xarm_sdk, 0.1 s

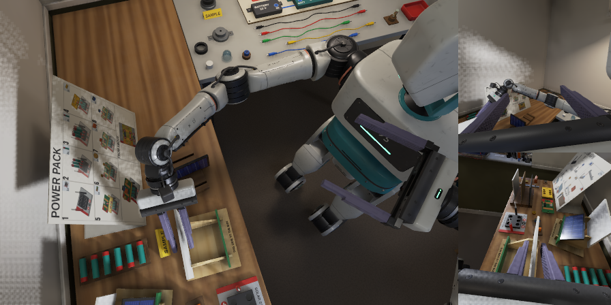R 687 -92 169, 26 66 -70, 93 -37 0, 30. L 339 -9 437, 37 -93 -2, -90 -37 23, 128. Base. Camera 631 16 895, -24 -31 -92, -80 59 1
right.set_servo_cartesian([687.1, -92.3, 169.0, -180.0, -45.5, 68.4])
right.set_gripper_position(199)
left.set_servo_cartesian([339.2, -9.5, 437.0, 95.9, -76.6, 16.2])
left.set_gripper_position(850)
base.move(0.0, 0.0, 0.0)

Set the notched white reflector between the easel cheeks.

right.set_servo_cartesian([687.1, -92.1, 170.1, -180.0, -45.6, 68.4])
left.set_servo_cartesian([339.0, -9.5, 437.4, 95.9, -76.6, 16.2])
base.move(0.1, 0.0, 0.0)
